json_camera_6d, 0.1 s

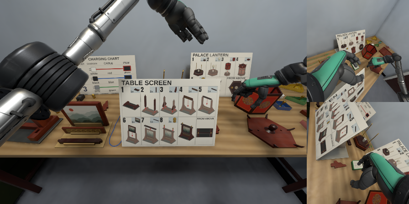R 400 1 487, -3 79 61, -75 -42 51, 38, tips 15 10 124, 15 83 125, 6 44 74, -10 40 66, -22 39 60. L 164 -214 364, 65 76 5, -42 41 -81, 33, tips 15 -23 124, 24 -71 125, 6 -70 125, -10 -40 66, -22 -39 59. Base. Head 0 30. Camera 1275, 0 -77 -63
{"right": {"position": [0.400, 0.001, 0.487], "rotation": [-0.662, 0.441, -0.606, -0.749, -0.421, 0.511], "gripper": 0.038, "thumb": [0.015, 0.010, 0.124], "index": [0.015, 0.083, 0.125], "middle": [0.006, 0.044, 0.074], "ring": [-0.010, 0.040, 0.066], "little": [-0.022, 0.039, 0.060]}, "left": {"position": [0.164, -0.214, 0.364], "rotation": [0.632, -0.502, -0.590, -0.424, 0.413, -0.806], "gripper": 0.033, "thumb": [0.015, -0.023, 0.124], "index": [0.024, -0.071, 0.125], "middle": [0.006, -0.070, 0.125], "ring": [-0.010, -0.040, 0.066], "little": [-0.022, -0.039, 0.059]}, "base": [0.000, 0.000, 0.000], "head": [-0.001, 0.524]}

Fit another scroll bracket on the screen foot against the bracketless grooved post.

{"right": {"position": [0.386, 0.018, 0.506], "rotation": [-0.537, 0.523, -0.661, -0.843, -0.342, 0.415], "gripper": 0.038, "thumb": [0.015, 0.010, 0.124], "index": [0.015, 0.083, 0.125], "middle": [0.006, 0.044, 0.074], "ring": [-0.010, 0.040, 0.066], "little": [-0.021, 0.039, 0.059]}, "left": {"position": [0.164, -0.214, 0.364], "rotation": [0.632, -0.502, -0.590, -0.425, 0.413, -0.806], "gripper": 0.033, "thumb": [0.015, -0.022, 0.124], "index": [0.024, -0.072, 0.125], "middle": [0.006, -0.070, 0.125], "ring": [-0.010, -0.040, 0.066], "little": [-0.021, -0.039, 0.059]}, "base": [0.000, 0.000, 0.000], "head": [-0.001, 0.524]}
